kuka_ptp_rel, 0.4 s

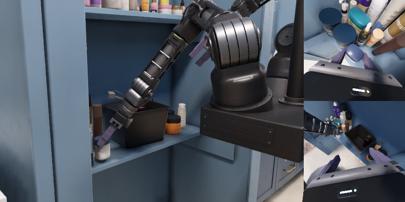R joints 9 -18 9 144 23 23 100, 430 -135 396, 52 39 -76, 77 -61 21, 110. L joints -47 81 -53 107 141 2 110, 578 236 88, 44 39 -81, 66 -75 0, 61. Torso joints 535. Camera -319 839 476, 70 -68 -21, -69 -72 1

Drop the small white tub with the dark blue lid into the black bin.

L: PTP_REL {A1 -3.28, A2 -18.04, A3 0.31, A4 6.47, A5 -5.74, A6 -8.92, A7 -5.54}
L: GRIP(51.8)
